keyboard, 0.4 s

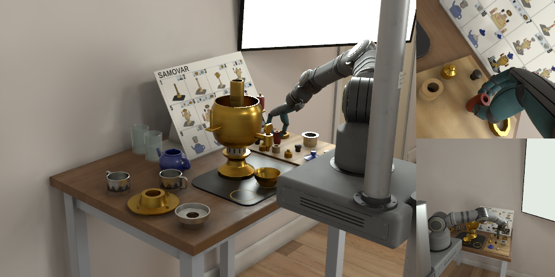R 226 685 1893, 1 100 0, -86 0 51, 17, tips 13 26 104, 20 55 105, 6 56 105. Base. Camera 730, 0 35 94, 100 1 0

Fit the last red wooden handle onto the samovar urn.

> a4 r14 w1 j1 x15 index 0 -2 0 middle -1 -2 0
